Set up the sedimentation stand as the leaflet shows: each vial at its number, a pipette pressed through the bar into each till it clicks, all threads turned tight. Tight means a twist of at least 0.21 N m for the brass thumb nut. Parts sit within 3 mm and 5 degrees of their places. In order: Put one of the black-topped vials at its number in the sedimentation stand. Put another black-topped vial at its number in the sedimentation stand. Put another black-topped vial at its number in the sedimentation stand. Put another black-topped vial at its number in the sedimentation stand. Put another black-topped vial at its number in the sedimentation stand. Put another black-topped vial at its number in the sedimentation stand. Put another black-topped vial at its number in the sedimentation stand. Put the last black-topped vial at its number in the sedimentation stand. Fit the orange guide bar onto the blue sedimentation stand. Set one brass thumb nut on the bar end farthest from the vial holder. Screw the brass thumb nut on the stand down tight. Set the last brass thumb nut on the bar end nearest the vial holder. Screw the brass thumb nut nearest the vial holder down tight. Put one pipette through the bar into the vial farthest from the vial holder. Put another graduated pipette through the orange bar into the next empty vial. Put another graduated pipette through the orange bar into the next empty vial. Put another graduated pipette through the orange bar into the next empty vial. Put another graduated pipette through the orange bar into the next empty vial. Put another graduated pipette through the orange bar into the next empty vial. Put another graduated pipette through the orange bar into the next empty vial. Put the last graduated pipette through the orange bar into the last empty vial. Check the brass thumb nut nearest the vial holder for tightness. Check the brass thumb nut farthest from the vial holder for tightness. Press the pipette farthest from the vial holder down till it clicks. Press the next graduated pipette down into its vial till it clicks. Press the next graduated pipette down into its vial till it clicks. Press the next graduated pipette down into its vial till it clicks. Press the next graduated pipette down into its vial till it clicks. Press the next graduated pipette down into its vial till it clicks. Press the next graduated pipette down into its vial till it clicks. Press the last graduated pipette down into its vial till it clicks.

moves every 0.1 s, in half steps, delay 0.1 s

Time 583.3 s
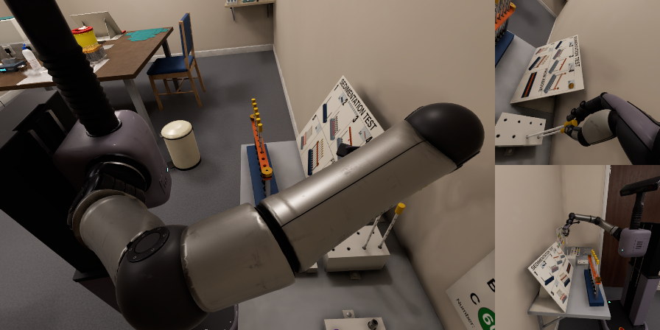C542 R555583321500600500556500583004t513530604i521546605m506548605r492534549e477552273

R451406553498510501500
R432416577500516500500
R418430595500520500500
R409444605500522500500r500501499
R404454609500524500500
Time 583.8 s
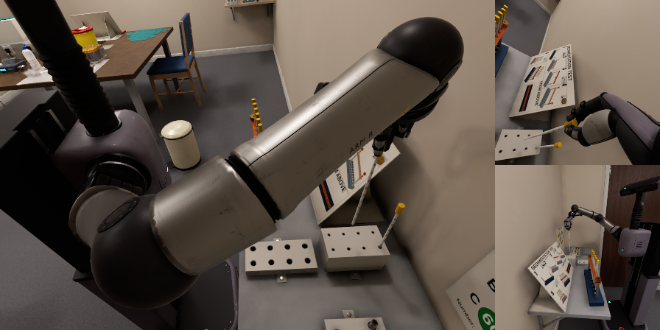C542 R547566330500600500562500579004t513530604i521546605m506548605r492535547e473544275

R402460613500526500500e464448520
R402464613500526500500
R402466613500526500500
R402468613500526500500
R402468613500526500500
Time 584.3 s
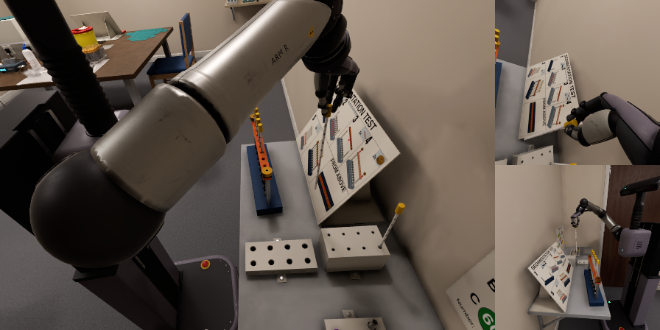C542 R527558353500600500575500566004t513530604i521546605m506548605r492536547e465531282

R399468613500526500500e465440567
R399474613500522500500e477452568
R399484613500520500500e491466566
R407506604e501478560
R418530589501510502500e502482551
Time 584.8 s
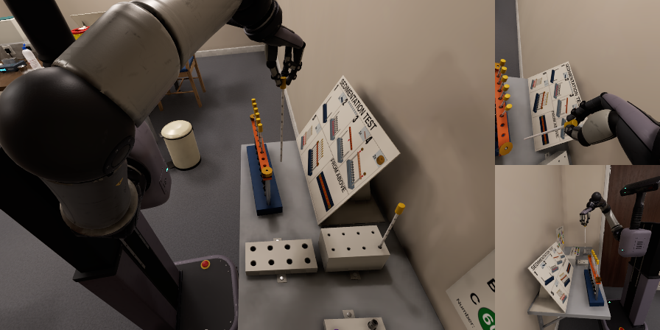C542 R510553372500600499583500555004t513530604i521546605m506548605r492536547e461523292

R441546564e500488534
R465548538e500494518
R483534517e501498507
R492520507e501500502
Re502500499
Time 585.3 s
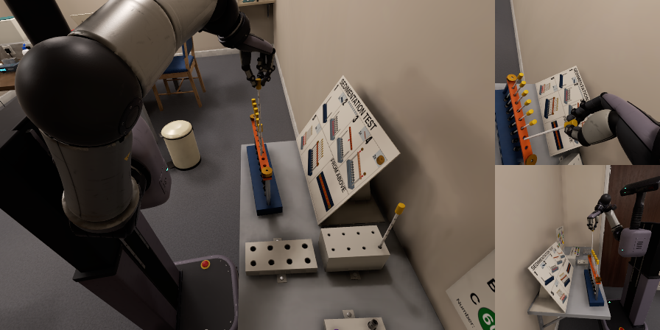C542 R499560384500600500586500551004t513530604i521546605m506548605r492536547e461521299

hold
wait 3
R501500502
hold
hold
R501502502500500497500t502511496i498495498m499493497
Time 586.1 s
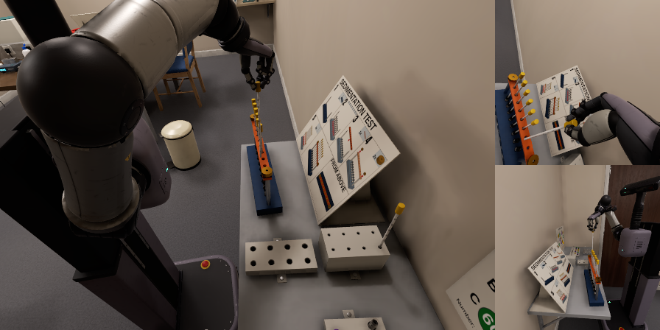C542 R499561384500600500586500551004t513530604i521546605m506548605r492536547e461521299

R504504502500500494500
R504506502502500493500
R501506502
R501508502
R500508503
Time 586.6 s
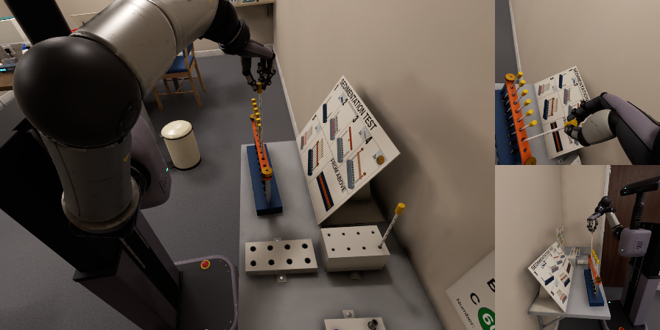C542 R500562384503600501586497551004t513530604i520546605m505548605r492536547e461521298

R501508502
R498510501
R498512501
R498512501
R498512501
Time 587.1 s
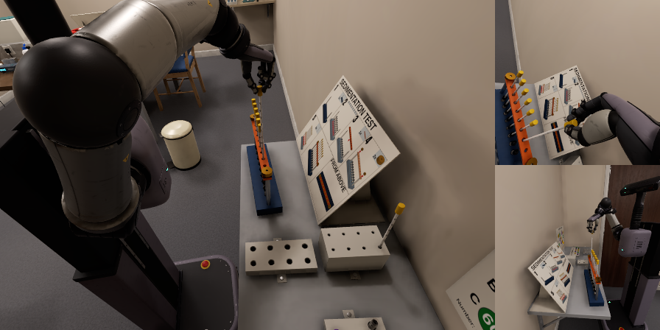C542 R500564384503600501586497551004t513530604i520546605m505548605r492536547e461521298

hold
hold
hold
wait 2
R498518501
R498540501
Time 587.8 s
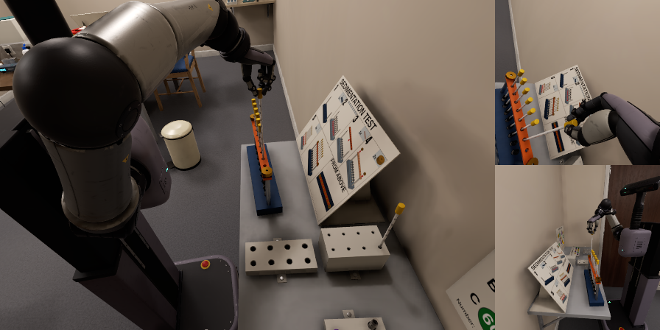C542 R500565384503600501586497551004t513530604i520546605m505548605r492536547e461521298

R500572500e511506504
R501596502e517508507
R500614503e519508513
R498620501e518506521
R497610503e517504525
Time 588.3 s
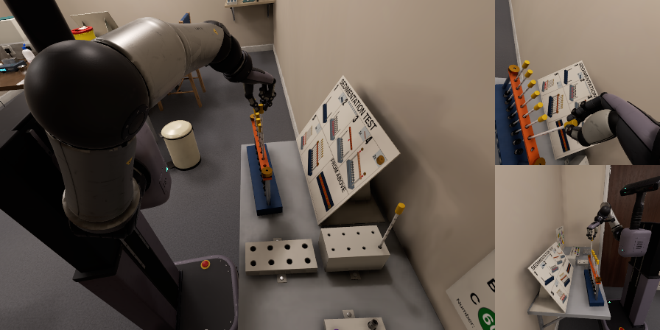C542 R500580384503600501586497551004t513530604i520546605m505548605r492536547e464522300

R497592500
R497564500t500511497
R498540501
R498520501
hold
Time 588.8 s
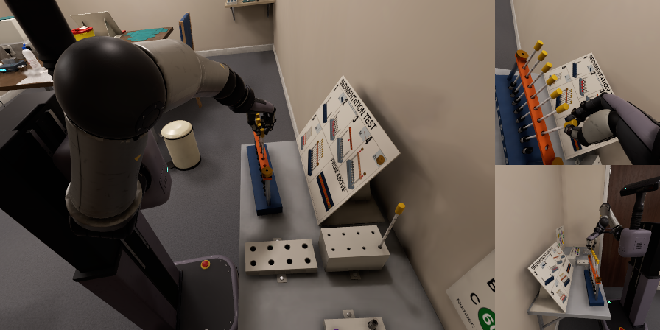C542 R500594384503600501586497551004t513530604i520546605m505548605r492536547e465522303

hold
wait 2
R501502502t501506498i500498499m500497498
R500500500t501500500i500500501m500499500
Rt500498500i500502500m500502500
Rt500497500i500503500m500503500
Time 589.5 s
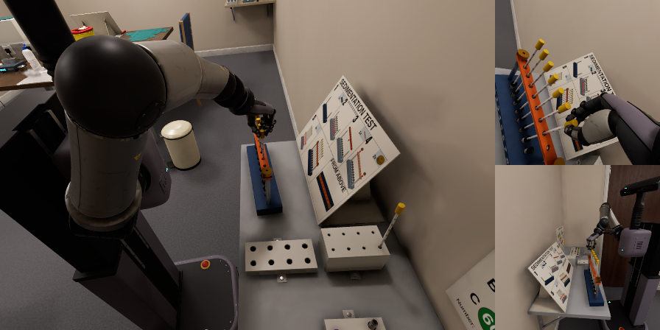C542 R500595384503600501586497551006t513529604i520547606m505548605r492536547e465522303

Rt500496500i500504499m500504500
Rt500493500i500509500m500507500r500499502
Rt500495500r500498505
Rr500498507
hold
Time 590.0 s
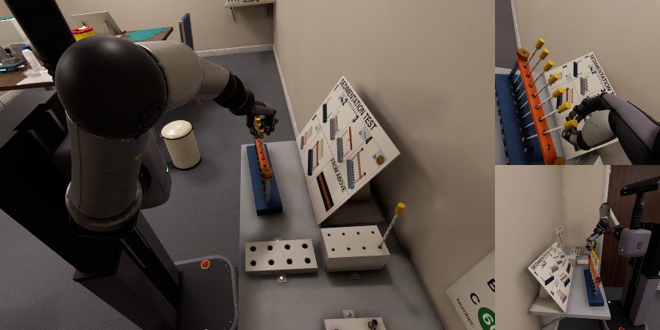C542 R500595384503600501586497551021t513522604i520556605m505556605r492534551e465522303

R501496502r500500504
R501480502
R505460496
R521442479r500500501
R543434458
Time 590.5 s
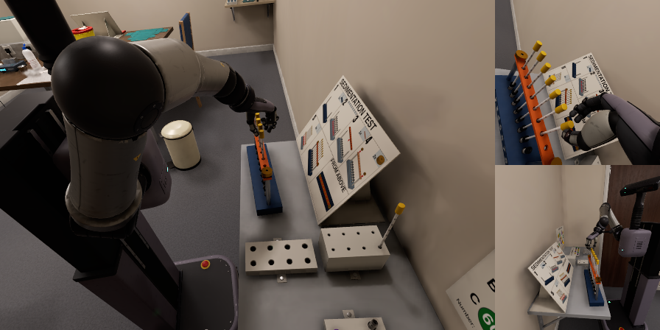C542 R501591384503600501586497551022t513522604i520557605m505556605r492534555e464522301

R569444433e508530424
R587460411e515542416
R600480401e518550416
R604494394e517554422
R604502394e517556430
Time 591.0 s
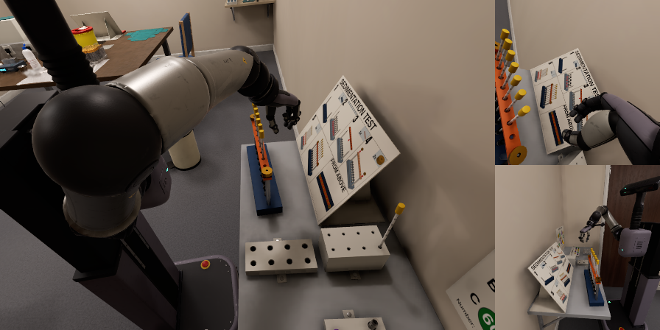C542 R514583370502600501586497551022t513522604i520557605m505556605r492534555e466527289

R604508394498500501500
R606508396497500503500
R607510394498500504500
R607510397
R607510397
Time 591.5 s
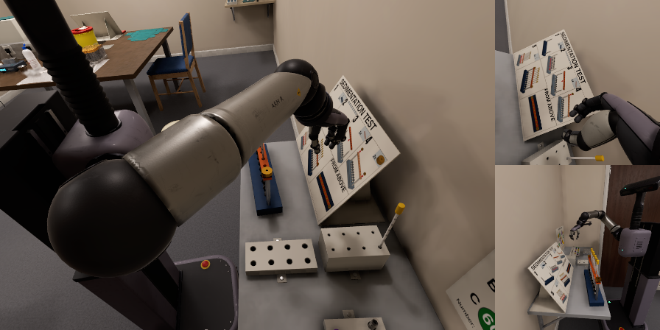C542 R536585348500600501586499552022t513522604i520557605m505556605r492534555e470539277

R607512397498500501500e525546483
R607516397e531548490
R604528400
R596542406
R578558425
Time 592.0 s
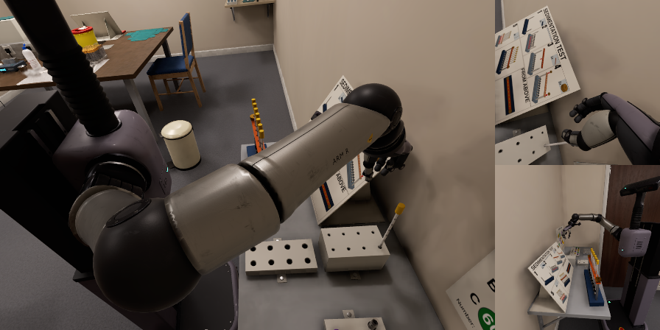C542 R557589329499600500586500552022t513522604i520557605m505556605r492534555e476548275

R556566446
R535564470
R517554486
R506536495
hold
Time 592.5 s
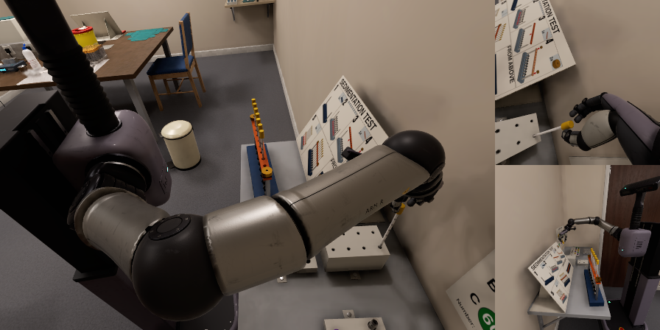C542 R564599322500600500586500552022t513522604i520557605m505556605r492534555e479553275

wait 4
R497498503
hold
R495498504
hold
Rt500504500i500495500m500496500
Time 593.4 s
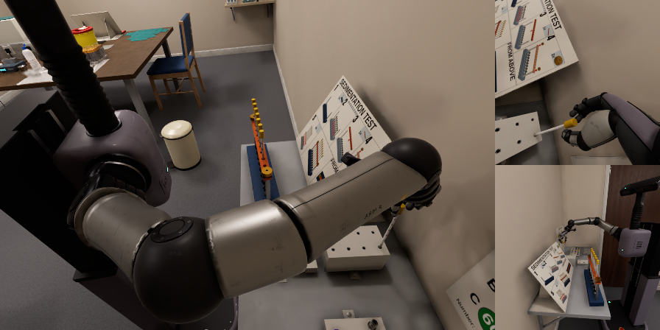C542 R564601322500600500586500552022t513522604i520557605m505556605r492534555e479554275

hold
Ri500494500
Rt500503500i500494499m500496500
Rt500503501i500494500m500496501
Rt500503500i500495500m500496500
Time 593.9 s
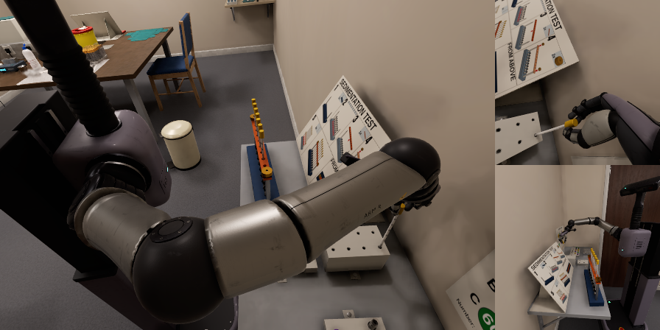C542 R564601322500600500586500552013t513526604i520550605m505552605r492534555e479554275

Rt500504500i500495500m500495500
Rt500504500i500495500m500494500
R497498503t500504499i499498499m500498499
Rt500509497i499497498m500497498r500500499
Rt501514494i498496497m499496496r500500497
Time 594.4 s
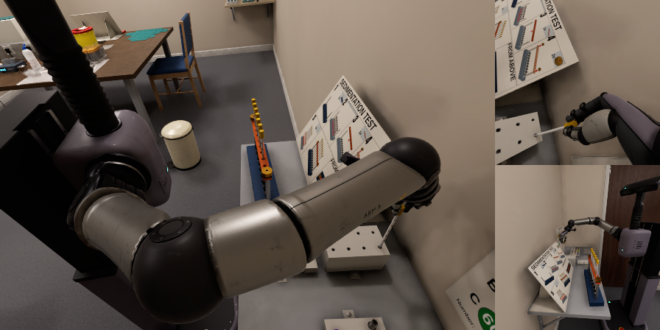C542 R564601322500600500586500552006t513527605i521544606m506547606r492534555e479554275

Rt501514495m499495497
R498486501i498494498m499493497
R498466501r500500498
R498444501r500500498
R498426504r500500498e497482508
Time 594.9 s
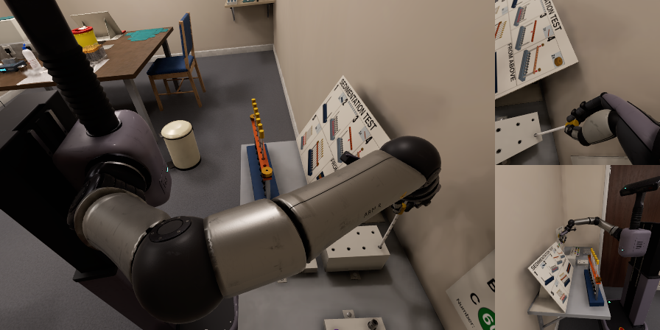C542 R564600322500600500586500552004t513530604i520545605m505548605r492534552e479553275

R497414503e498480513
R497408503r500500498e497478515
R497404503e497474518
R494404505e498470523
R482404518r500501498e494466521
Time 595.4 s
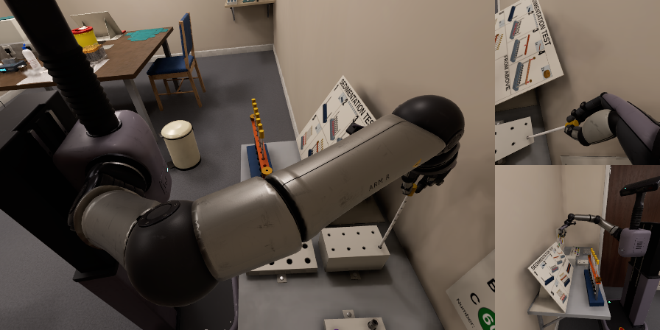C542 R564583322500600500586500552004t513530604i519545605m505548605r492534549e478548278

R460402540e483460517
R436410563e474456509
R415422582e464454504
R401436591r500501499e462454501
R395450596e460456503
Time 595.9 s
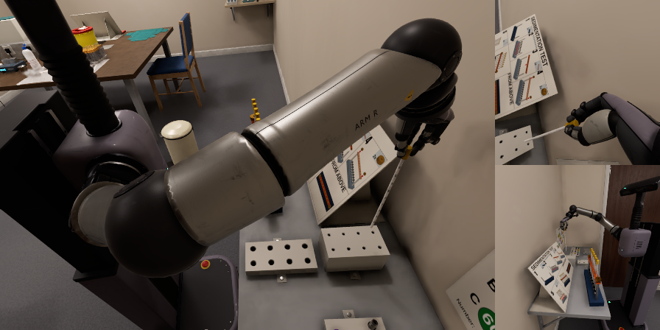C542 R557568329500600500586500552004t513530604i519545605m505548605r492535547e475542280

R391458597e460458506
R388464599e462458511
R386464598e463458516
R386464598e464456523
R385464596e464456529
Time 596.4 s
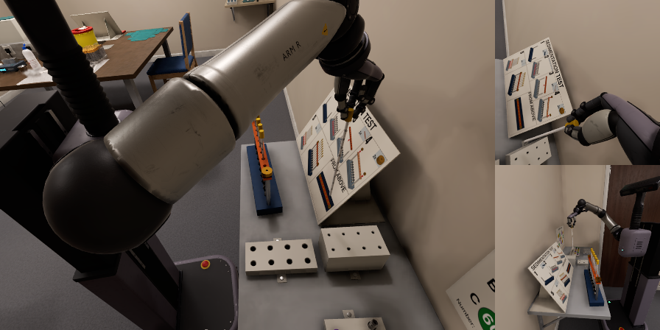C542 R535559349500600500586500552004t513530604i519545605m505548605r492536547e466532282

R385464596e465456536
R384468598e467458539
R382476596e480466538
R388496591e486474536
R398522580e498486528
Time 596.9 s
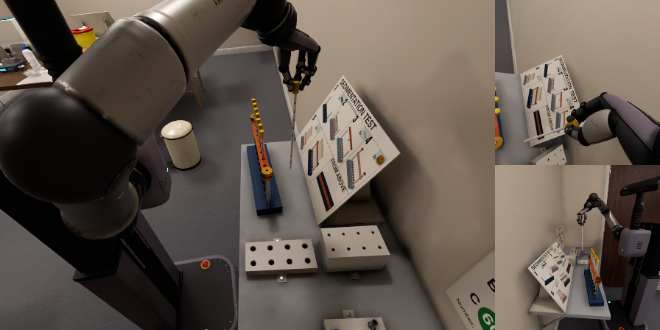C542 R513553367500600500586500552004t513530604i519545605m505548605r492536547e461525289

R420542564e507494520
R447550543e512502511
R471544525t500511497
hold
hold
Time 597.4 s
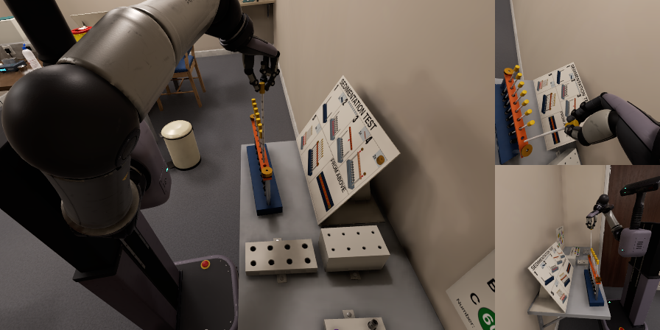C542 R500560377500600500586500552004t512530604i519544605m505548605r492536547e462524291

hold
hold
hold
R498502501
R498504501500500497500
R498506504
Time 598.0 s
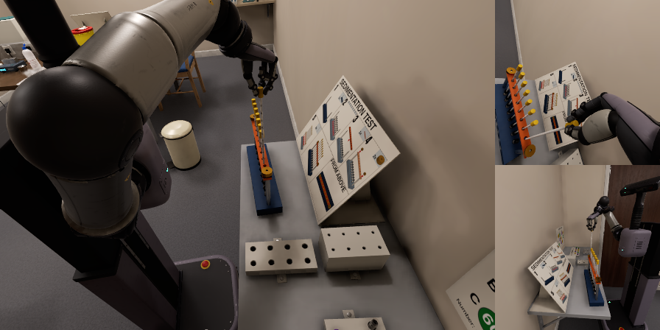C542 R500561377500600500586500552004t512530604i519544605m505548605r492536547e462524291

R500508503
R500508503
R498508501
R498508501
R498510501
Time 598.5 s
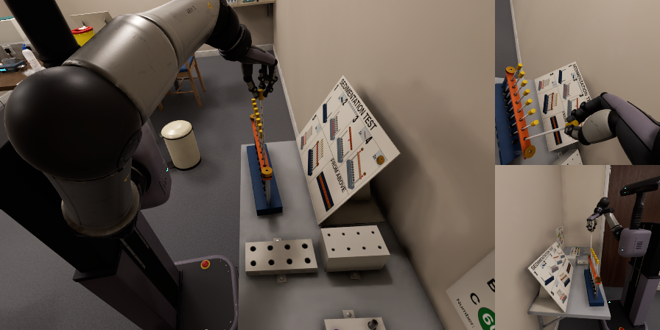C542 R500563377501600500586499552004t512530604i519544605m505548605r492536547e462524291

R498510501
R500512503
R500512503
hold
hold
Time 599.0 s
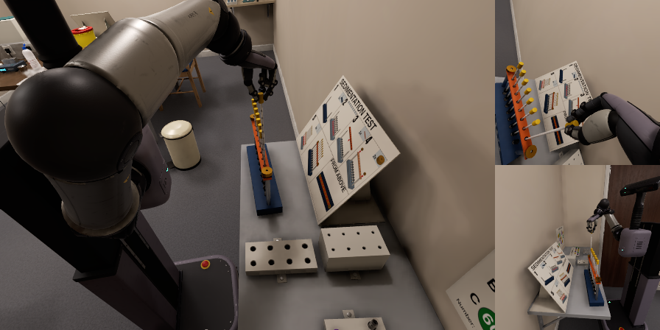C542 R500565377501600500586499552004t512530604i519544605m505548605r492536547e462524291

hold
hold
R498518501
R498540501
R500572500e513508497
R498596501e517510498
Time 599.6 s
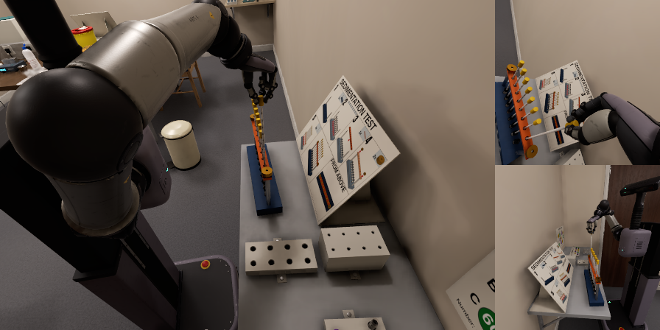C542 R500568377501600500586499552004t512530604i519544605m505548605r492536547e463525291

R498614501502500499500e522512504
R498620501e523510512
R498610501e522508516
R497592503500500500500e520506517
R497566503
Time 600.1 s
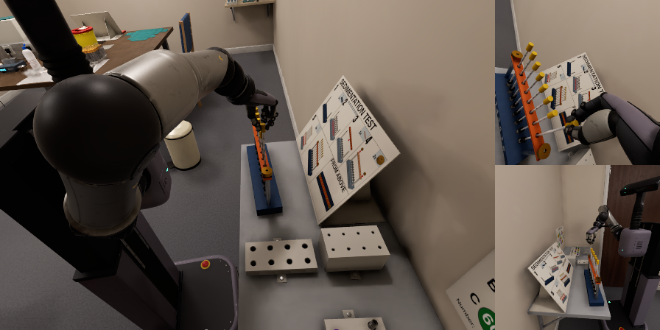C542 R500587377502600501586498551004t512530604i519544605m505548605r492536547e466526292

R498540501
R498520501
hold
hold
hold
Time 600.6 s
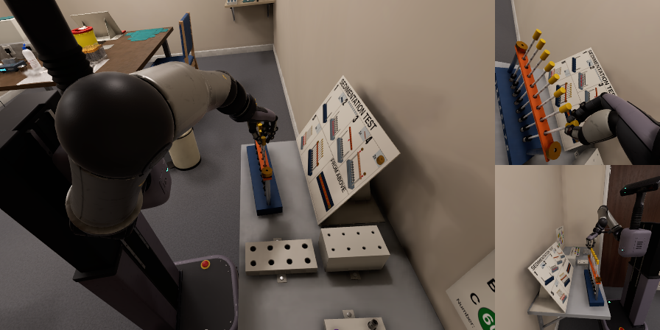C542 R500595377502600501586498551004t512530604i519544605m505548605r492536547e468527294

hold
Rt501506498i500497499m500496498
R500500500t501500500i500501500m500499500
Rt500498500i500502500m500502500
Rt500497500i500503500m500503500
Rt500497500i500504500m500504500
R500498503t500493500i500510500m500508500r500499502
Rt500495500m500506500r500499504
